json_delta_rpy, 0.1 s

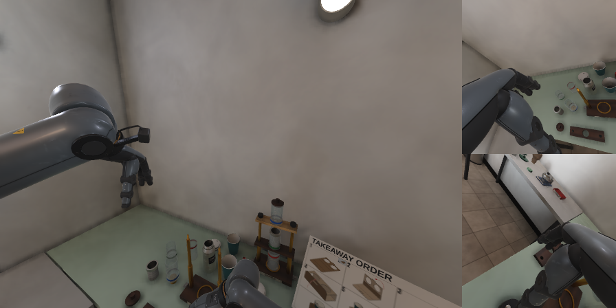R 466 3 969, 0 3 -100, 20 98 3, 96, tips 17 -13 122, 29 106 123, 6 107 125, -18 107 121. L 548 165 1399, 0 0 -100, -100 0 0, 96, tips 17 13 122, 29 -106 123, 6 -107 125, -18 -107 121. Base. Head -9 13. Camera 143 -15 1582, 96 -16 -23, -16 -99 0

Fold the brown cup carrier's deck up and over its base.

{"base": {"forward": 0.0, "left": 0.0, "turn_left": -3.5}}
